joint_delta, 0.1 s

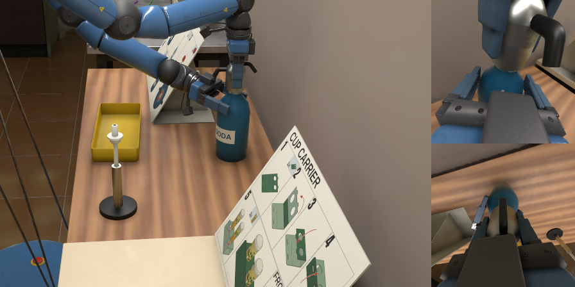R joints -9 44 57 0 -101 21, 672 -126 241, 0 0 -100, -21 -98 0, 54. L joints -22 28 37 116 -28 -124, 672 -126 169, 67 -72 -18, -74 -68 0, 90. Torso joints 792. Base. Camera 154 -1592 894, 27 83 -48, 96 -28 4

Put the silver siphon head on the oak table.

R500502510500488502492 L500501498501500498489 B500500500
